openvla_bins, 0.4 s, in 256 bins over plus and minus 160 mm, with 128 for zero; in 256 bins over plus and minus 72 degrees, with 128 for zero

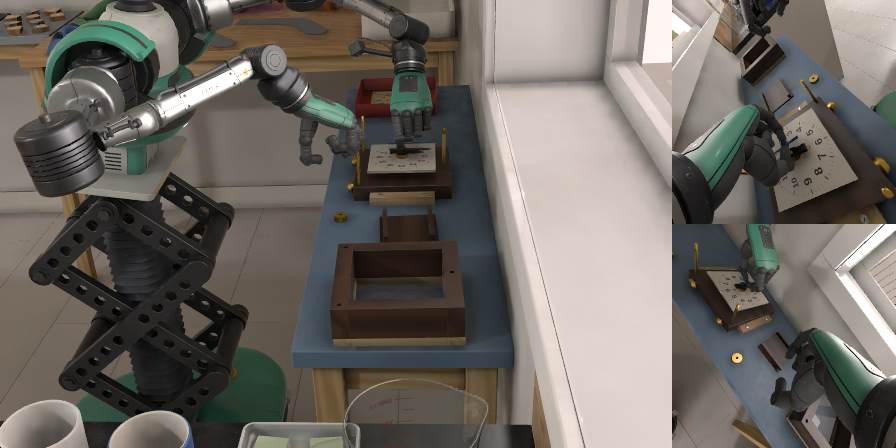R -5 -101 1386, 7 88 47, 94 -22 28, 20, tips 16 23 106, 17 71 108, 6 44 74, -10 40 66, -21 39 60. L 128 -150 1601, 7 88 47, 10 -47 88, 1, tips 18 -34 106, 19 -57 108, 6 -44 67, -10 -41 60, -22 -40 55. Base. Camera 1552, -7 -88 -47

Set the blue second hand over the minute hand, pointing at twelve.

128 128 128 128 128 128 53 128 128 128 128 128 128 128 128 128 128 128 128 128 128 128 129 128 128 128 128 128 0 128 128 128 128 128 128 128 128 128 128 128 128 128 128 128 128 128 128
